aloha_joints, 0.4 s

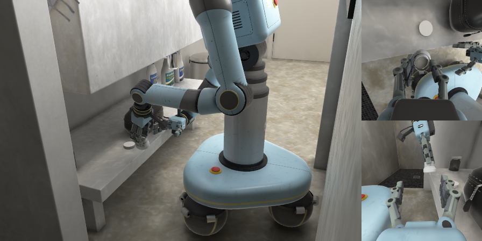R joints 24 -8 26 90 -88 30, 316 71 49, 0 100 9, 100 0 6, 83. L joints -10 8 117 23 -74 -8, 348 208 82, 26 -28 -92, -20 -95 23, 37. Torso joints 151. Camera -270 1203 657, 38 -83 -40, -91 -40 -3
[-0.172, 0.142, 2.038, 0.407, -1.299, -0.145, 0.36, 0.414, -0.131, 0.452, 1.563, -1.533, 0.528, 0.80, 0.151]

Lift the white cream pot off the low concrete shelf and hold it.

[-0.218, -0.019, 2.069, 0.415, -1.371, -0.290, 0.25, 0.414, -0.132, 0.451, 1.563, -1.533, 0.528, 0.80, 0.151]
